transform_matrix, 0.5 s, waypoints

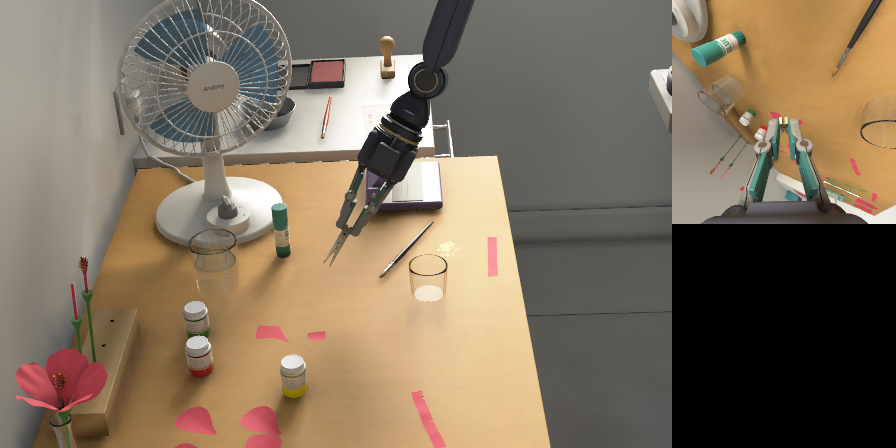R 632 117 112, 50 27 -82, -86 25 -44, 10. Camera 556 1473 948, 6 -85 -52, -100 -3 -6
matrix: -0.090 -0.859 0.503 0.632 -0.930 0.253 0.267 0.117 -0.357 -0.444 -0.822 0.112; gripper: 0.010

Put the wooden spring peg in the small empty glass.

matrix: 0.406 -0.758 0.510 0.577 -0.897 -0.436 0.065 0.120 0.173 -0.484 -0.857 0.162; gripper: 0.006
